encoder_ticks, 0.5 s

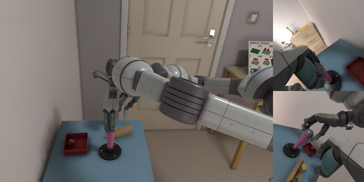R joints 72 55 -33 119 53 -62 8, 757 -231 167, 38 0 -93, 75 58 31, 31, tips 21 33 153, 33 84 154, 9 84 154. L joints 135 -1 -112 64 100 -111 156, 798 -75 177, 1 -1 -100, 13 -99 1, 55, tips 21 -20 153, 30 -96 155, 6 -96 155. Torso joints 411. Camera 648 692 781, 4 -87 -48, -99 -9 6
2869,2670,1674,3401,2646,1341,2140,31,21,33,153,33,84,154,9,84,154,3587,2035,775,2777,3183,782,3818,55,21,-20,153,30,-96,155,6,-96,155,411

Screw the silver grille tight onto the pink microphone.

2869,2670,1674,3401,2647,1341,2140,31,21,33,153,33,83,154,9,84,155,3577,2011,760,2709,3249,748,3904,34,23,-42,149,30,-82,153,6,-87,153,411
